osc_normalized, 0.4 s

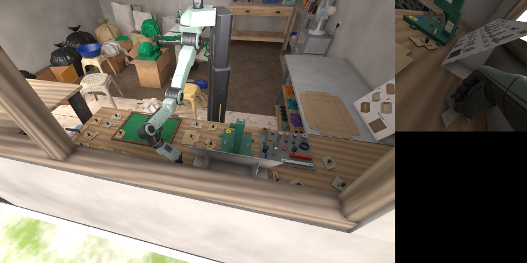R 286 652 29, 0 0 -100, -85 53 0, 6, tips 19 40 149, 31 65 151, 8 66 149, -13 49 74. Base. Camera 239 1282 886, -10 -71 -70, -99 16 -2

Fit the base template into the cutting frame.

[0.028, -0.013, 0.270, 0.002, -0.001, -0.042, 1.00, 0.000, 0.000, 0.000, 0.000, 0.000, 0.000, 0.000, 0.000, 0.000, 0.000, 0.006, -0.009, 0.000, 0.000, 0.000]
